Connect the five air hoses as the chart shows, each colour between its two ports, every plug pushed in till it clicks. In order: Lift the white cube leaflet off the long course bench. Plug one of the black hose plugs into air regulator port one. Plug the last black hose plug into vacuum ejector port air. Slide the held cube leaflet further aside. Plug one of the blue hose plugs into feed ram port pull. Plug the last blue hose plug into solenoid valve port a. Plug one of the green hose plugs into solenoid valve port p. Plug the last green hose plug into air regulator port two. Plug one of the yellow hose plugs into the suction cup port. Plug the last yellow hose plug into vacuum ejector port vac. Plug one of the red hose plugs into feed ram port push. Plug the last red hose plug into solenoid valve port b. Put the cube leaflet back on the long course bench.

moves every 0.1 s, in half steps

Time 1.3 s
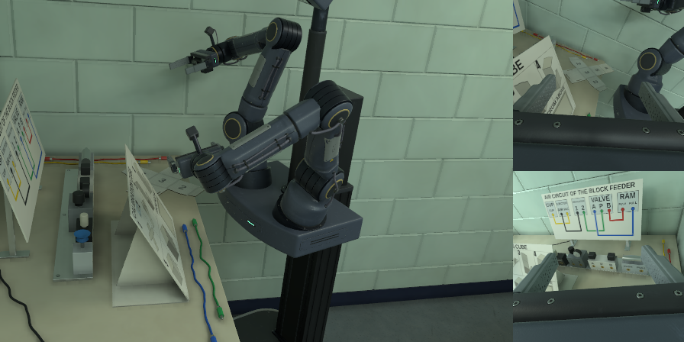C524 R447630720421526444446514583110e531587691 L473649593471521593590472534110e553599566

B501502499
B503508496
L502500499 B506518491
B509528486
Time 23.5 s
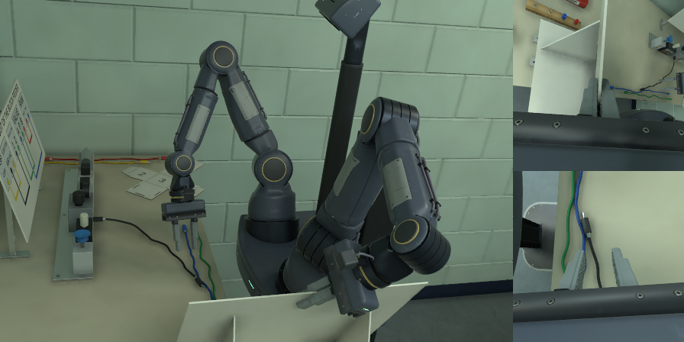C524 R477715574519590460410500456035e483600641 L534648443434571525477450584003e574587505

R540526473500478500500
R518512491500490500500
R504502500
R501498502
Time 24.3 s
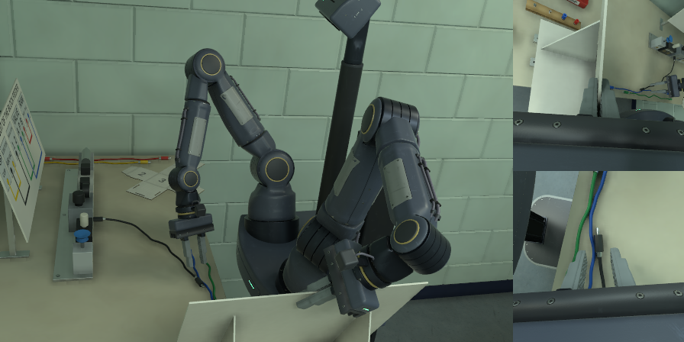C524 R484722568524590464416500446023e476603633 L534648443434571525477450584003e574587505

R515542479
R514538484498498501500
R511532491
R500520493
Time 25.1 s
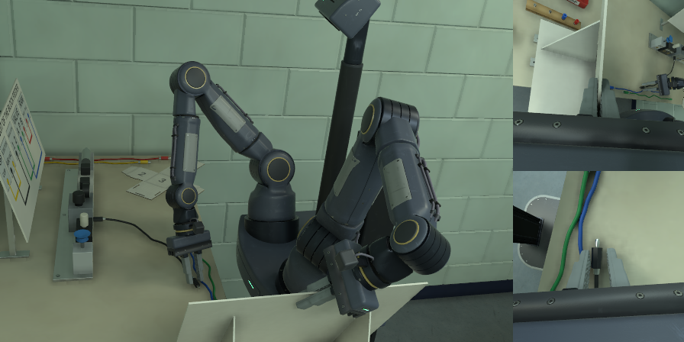C524 R483731563524590464417500444022e467611624 L534648443434571525478450584003e574587505

R497508499
R501508502
R502504503
hold
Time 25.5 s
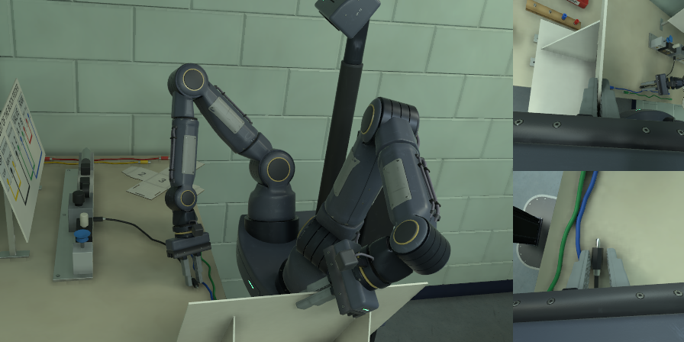C524 R483732563524590464417500445022e466612623 L534648443434571525478450584003e574587505

hold
R501498502500500500479
hold
hold
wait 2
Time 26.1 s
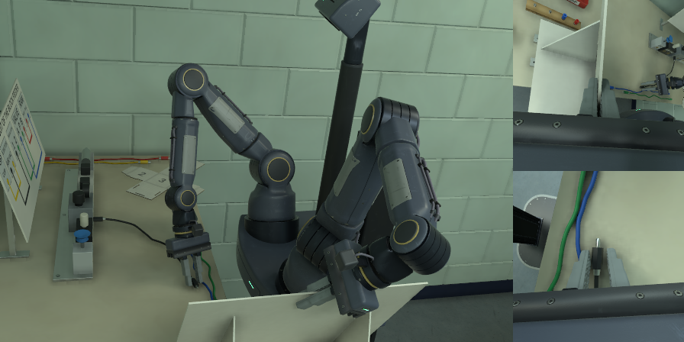C524 R483732563524590464417500445022e466612623 L534648443434571525478450584003e574587505

hold
hold
hold
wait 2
R491474508500504500500
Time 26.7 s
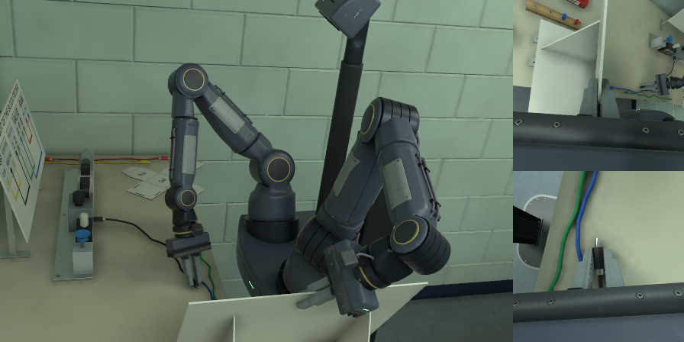C524 R483732563524590464417500445014e466612623 L534648443434571525478450584003e574587505

R477450516500514500500
R461444524500536500500
R446452531500556500500
R436462534500566500500
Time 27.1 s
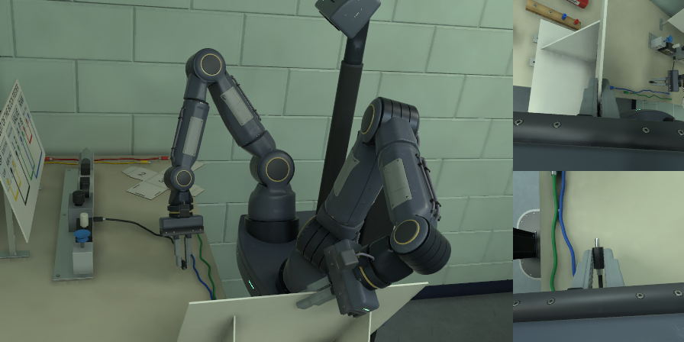C524 R473720568512590458403500474014e476603632 L534648443434571525478450584003e574587505

R432472539498570501500
R430482543498570501500
R428488544500570500500
R428492544501568502500
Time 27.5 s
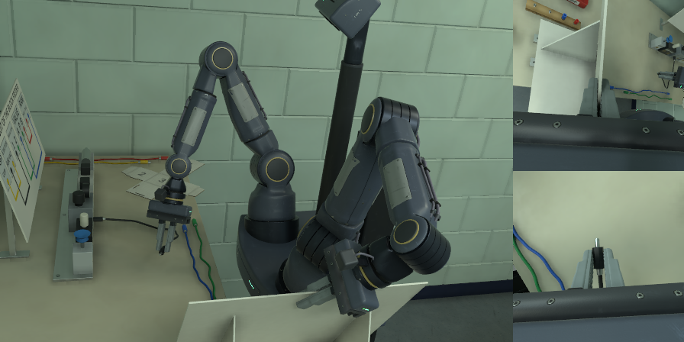C524 R457717577489590458404501527014e485598636 L534648443434571525478450584003e574587505

R427496545501570502500
R429498545500568500500
R428500547500570500500
R429504545503568501500
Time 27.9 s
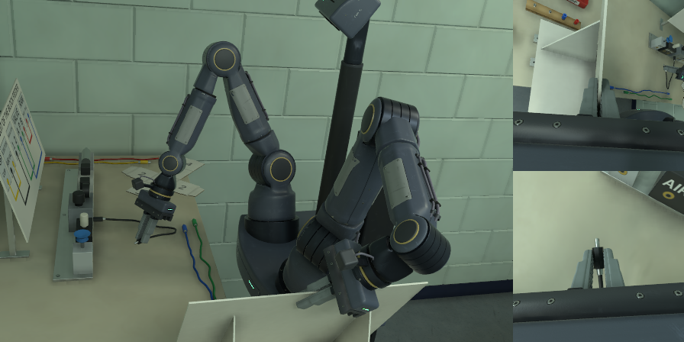C524 R441717587469590469431501572014e487595630 L534648443434571525477450584003e574587505

R431510544503570501500
R436526537501568502500
R443538525501562502500
R448534511500540500500
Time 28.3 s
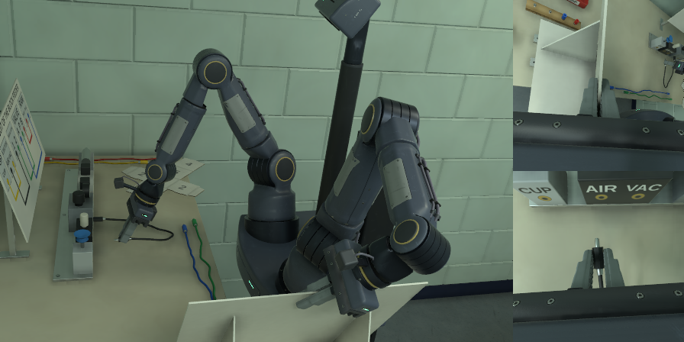C524 R427723593458590488472500596014e482598614 L534648443434571525477450584003e574587505

R457522498500518500500
R476512498
hold
hold
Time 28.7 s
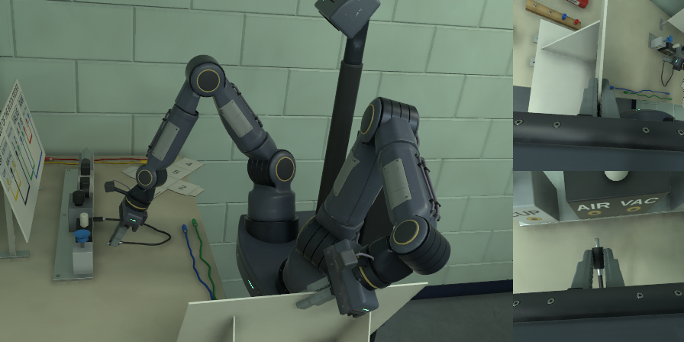C524 R422725592458590489476500597014e478601608 L534648443434571525478450584003e574587505

R503498501
R498498501
R485498498
R474500495
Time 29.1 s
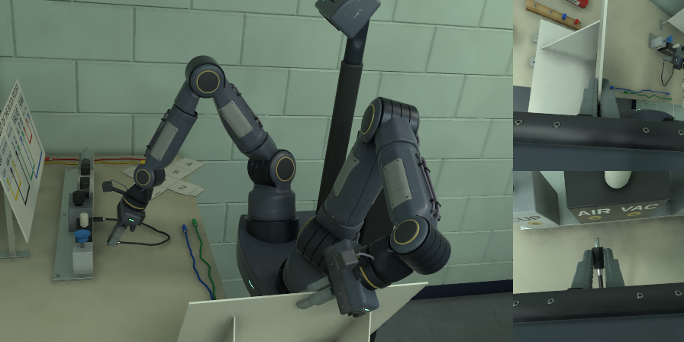C524 R420725592458590489476500597014e478602607 L534648443434571525477450584003e574587505

R473500493
R474498495
R478498495
R482498497
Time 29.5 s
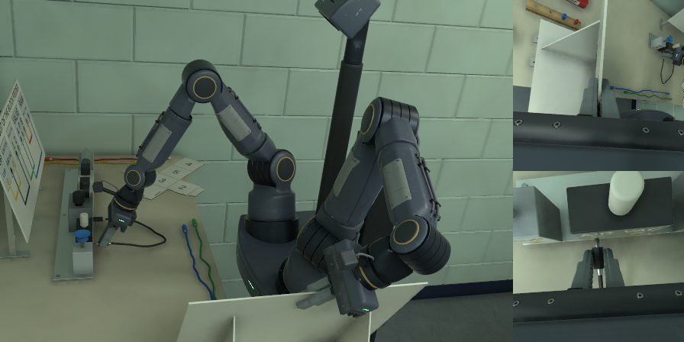C524 R414725590458590489476500597014e476604604 L534648443434571525478450584003e574587505

R483498499
R481498495501498502500e493508497
R475498494e492508495
R475498494e492508495
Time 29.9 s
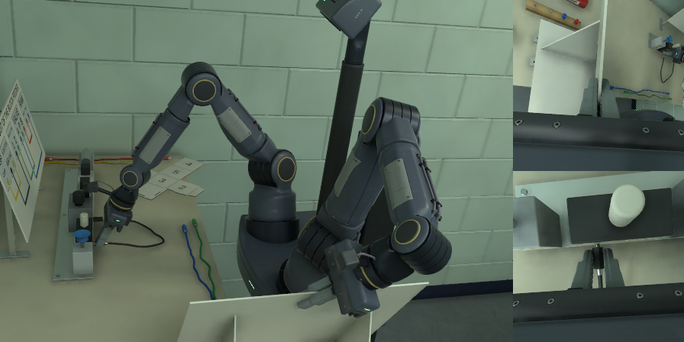C524 R412725590459591490476500597013e476605601 L534648443434571525478450584003e574587505

R475498494e492508498
R482498497e495504503
R496498500
R504498502
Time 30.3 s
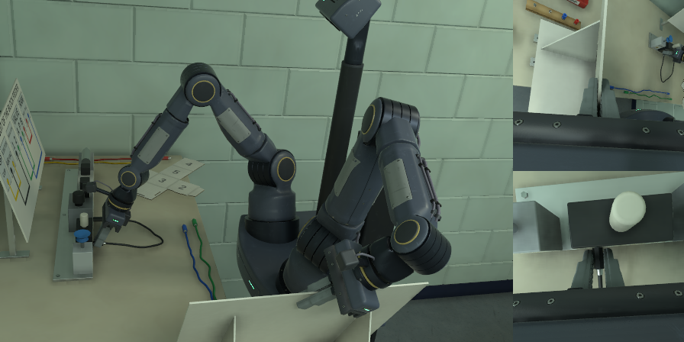C524 R411725590459590490476499597013e476605601 L534648443434571525478450584003e574587505

R505498501
R505498501
hold
hold
R505498501500500500513
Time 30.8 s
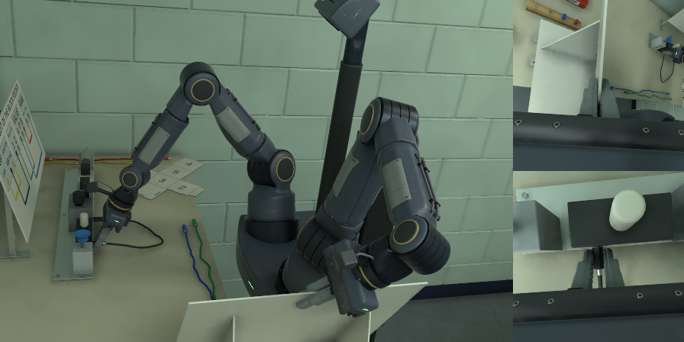C524 R411725590457590490476499597013e476605602 L534648443434571525477450584003e574587505

hold
hold
hold
hold
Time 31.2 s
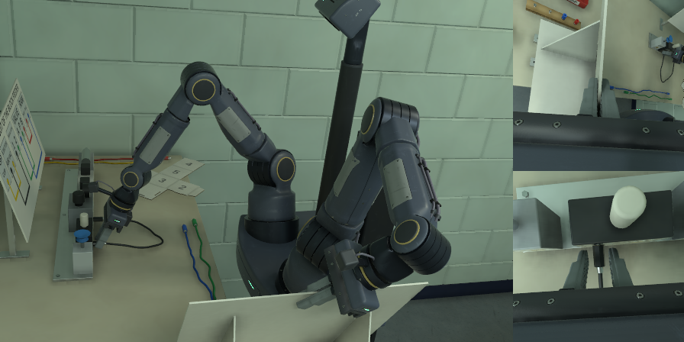C524 R412725590457590490476499597026e476605602 L534648443434571525478450584003e574587505

hold
R509486504498498501513
R523462507498496501500
R539440499497482507500
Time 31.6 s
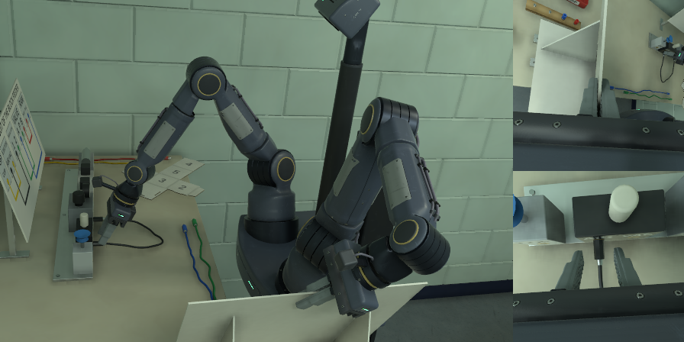C524 R415720590457589488473500596039e479602604 L534648443434571525478450584003e574587505

R554430481493462516500
R566442469490466525500
R573478462489492528500
R572500468490522522500
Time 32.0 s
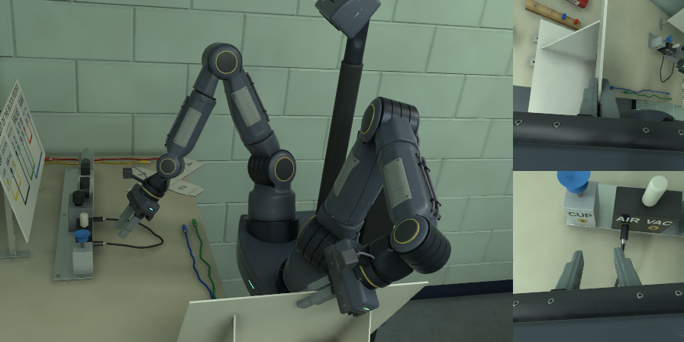C524 R430711583444579476460500592039e487594622 L534648443434571525477450584003e574587505

R556508492493550516500
R542508512497566511500
R539506518499570510500
R543506513501572509500
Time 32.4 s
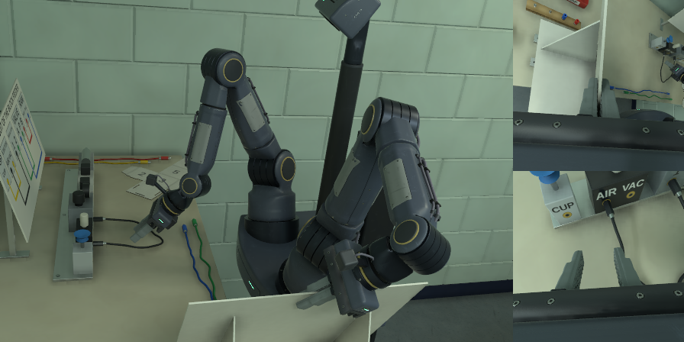C524 R439712585432573504506500600039e489594606 L534648443434571525477450584003e574587505

R548508506501572506500e527514399
R553510491500572500500
R558512476495570491500
R561514465491568485500
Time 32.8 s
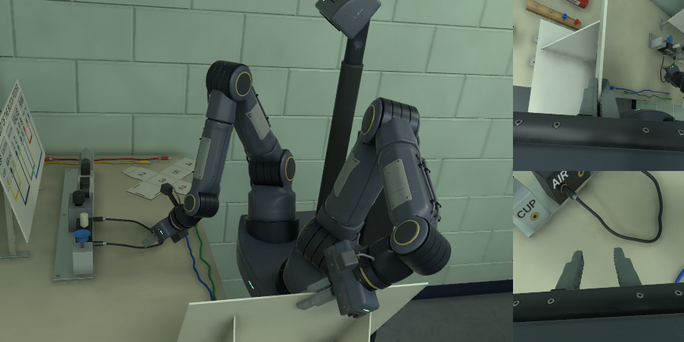C524 R451714582445575537556501583039e494598589 L534648443434571525478450584003e574587505

R558514457483566480500
R557514444478562479500
R556514431474558481500
R551514427479544485500
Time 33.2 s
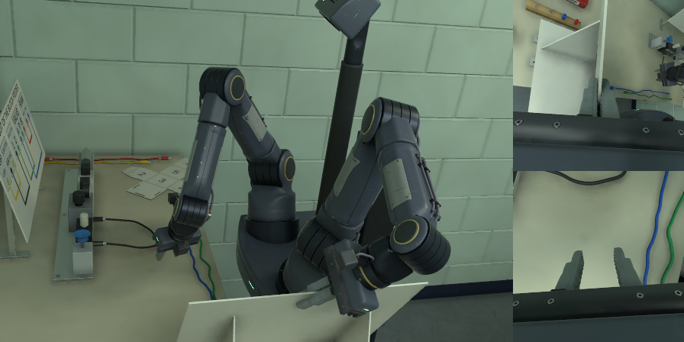C524 R464717569475587543587500550039e490601586 L534648443434571525478450584003e574587505

R538510439489522493500
R524506459493508497500
R511502484
hold
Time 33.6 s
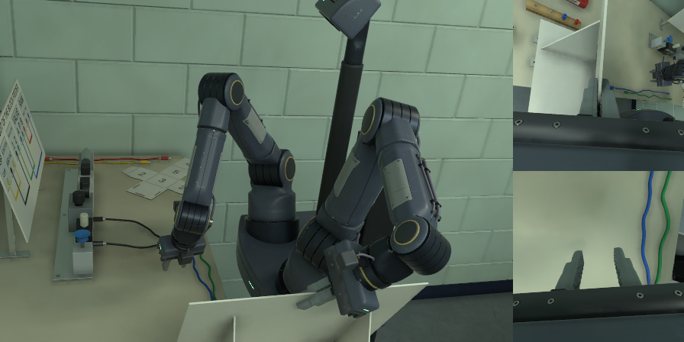C524 R469719562480589541590500544039e490603583 L534648443434571525478450584003e574587505

hold
hold
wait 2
B498493499
B494482498
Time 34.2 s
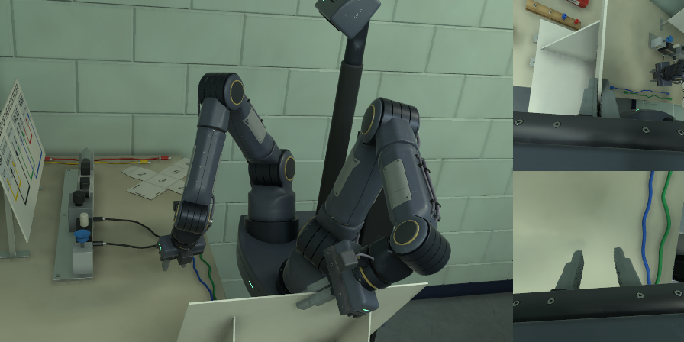C524 R468719562480589541590500544039e490603584 L534648443434571525478450584003e574587506

B490470497
B486459495
B483450494
B481445493
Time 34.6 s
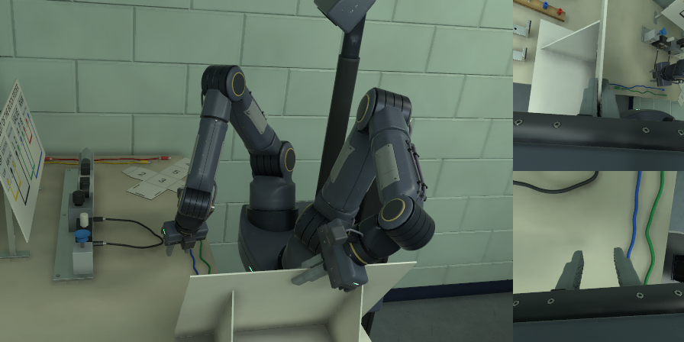C524 R469719582481589541590500543039e491603603 L533648463434571526479450584003e574587524

B480442493
B480442493
B481445494
B484452494
